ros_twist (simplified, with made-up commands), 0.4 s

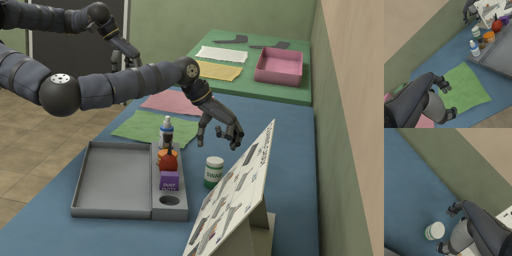R 698 -378 129, 0 0 -100, 99 -15 0, 71, tips 14 4 124, 23 90 125, 6 89 126, -10 40 66, -21 39 60. L 505 53 172, 0 0 -100, -91 42 0, 41, tips 15 -18 124, 23 -75 125, 7 -75 126, -10 -40 66, -21 -39 60. Base. Camera 286 -1568 669, 25 89 -37, 97 -24 9

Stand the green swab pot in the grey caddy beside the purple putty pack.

right_twist: {linear: {x: 0.000, y: -0.001, z: -0.014}, angular: {x: 0.00, y: 0.00, z: 0.00}}
right_gripper: {position: 0.070}
right_thumb: {thumb_x: 0.000, thumb_y: 0.000, thumb_z: 0.000}
right_index: {index_x: 0.000, index_y: 0.000, index_z: 0.000}
right_middle: {middle_x: 0.000, middle_y: 0.000, middle_z: 0.000}
right_ring: {ring_x: 0.000, ring_y: 0.000, ring_z: 0.000}
right_little: {little_x: 0.000, little_y: 0.000, little_z: 0.000}
left_twist: {linear: {x: 0.000, y: 0.000, z: 0.000}, angular: {x: 0.00, y: 0.00, z: 0.00}}
left_gripper: {position: 0.041}
left_thumb: {thumb_x: 0.000, thumb_y: 0.000, thumb_z: 0.000}
left_index: {index_x: 0.000, index_y: 0.000, index_z: 0.000}
left_middle: {middle_x: 0.000, middle_y: 0.000, middle_z: 0.000}
left_ring: {ring_x: 0.000, ring_y: 0.000, ring_z: 0.000}
left_little: {little_x: 0.000, little_y: 0.000, little_z: 0.000}
cmd_vel: {linear: {x: 0.000, y: 0.000}, angular: {z: 0.000}}
